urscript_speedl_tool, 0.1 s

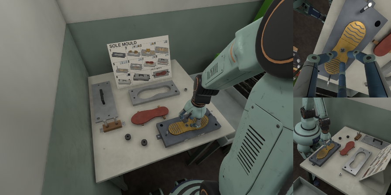R 217 582 338, 1 100 -1, -32 1 95, 30, tips 0 -23 146, 20 11 146, -20 12 146. Base. Head -19 50. Camera 1526, 0 76 65, 100 0 0

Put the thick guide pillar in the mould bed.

speedl(in_tool([0.022, 0.013, -0.041, -0.08, -0.03, -0.04]), a=5)
rq_move(203)
set_thumb([0.000, 0.011, -0.005])
set_index([-0.009, -0.005, -0.005])
set_middle([0.011, -0.005, -0.005])
set_base([0.000, 0.000, 0.00])
set_head([0.00, 0.00])
